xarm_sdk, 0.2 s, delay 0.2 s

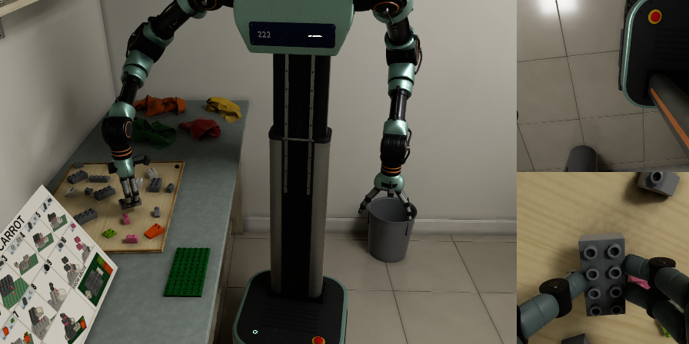R 246 -485 862, 2 1 -100, 77 64 2, 26, tips 0 -21 145, 12 22 146, -12 22 146. L 65 301 787, 0 0 -100, 0 -100 0, 126, tips 0 75 145, 12 -74 147, -12 -74 147. Base. Camera 1447 195 1681, -85 -19 -49, -21 98 -2
right.set_servo_cartesian([245.9, -484.8, 861.7, 178.8, -0.1, 129.5])
right.set_gripper_position(172)
right.move_thumb(0.0, -20.7, 144.6)
right.move_index(11.5, 21.9, 145.9)
right.move_middle(-11.5, 22.0, 145.8)
left.set_servo_cartesian([64.7, 300.5, 787.4, -180.0, 0.2, -0.2])
left.set_gripper_position(850)
left.move_thumb(0.0, 75.1, 145.4)
left.move_index(11.5, -74.1, 146.5)
left.move_middle(-11.5, -74.1, 146.5)
base.move(0.0, 0.0, 0.0)

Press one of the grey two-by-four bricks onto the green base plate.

right.set_servo_cartesian([314.2, -417.5, 874.0, 178.5, -0.2, 145.2])
right.set_gripper_position(72)
right.move_thumb(0.0, 3.7, 133.5)
right.move_index(11.5, 3.3, 139.5)
right.move_middle(-11.5, 2.8, 139.3)
left.set_servo_cartesian([65.3, 301.1, 787.1, -180.0, 0.2, -0.2])
base.move(-0.2, 0.2, 0.0)
